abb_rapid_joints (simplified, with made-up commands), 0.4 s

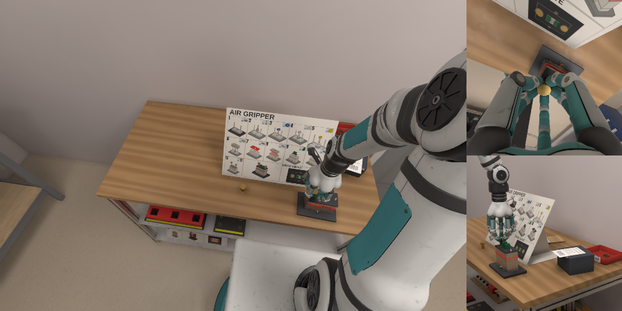R joints 6 16 137 0 27 111, 410 -35 132, 0 0 -100, -46 -89 0, 20, tips 0 -18 146, 17 -5 146, 10 14 146, -10 15 146, -17 -5 146. Torso joints 782. Base. Camera 13 198 867, 56 9 -82, 16 -99 0
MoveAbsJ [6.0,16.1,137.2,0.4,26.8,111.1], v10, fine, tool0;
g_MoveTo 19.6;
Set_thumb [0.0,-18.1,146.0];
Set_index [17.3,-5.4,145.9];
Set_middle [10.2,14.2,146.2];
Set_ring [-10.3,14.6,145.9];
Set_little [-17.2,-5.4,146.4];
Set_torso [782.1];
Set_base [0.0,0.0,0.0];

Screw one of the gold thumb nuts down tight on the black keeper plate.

MoveAbsJ [5.9,15.8,137.3,0.4,26.9,160.1], v10, fine, tool0;
g_MoveTo 5.0;
Set_thumb [0.0,-5.1,138.6];
Set_index [-0.6,-0.2,134.9];
Set_middle [-1.9,-1.8,134.2];
Set_ring [-0.9,-2.2,134.9];
Set_little [1.3,0.5,135.5];
Set_base [0.0,0.1,0.0];
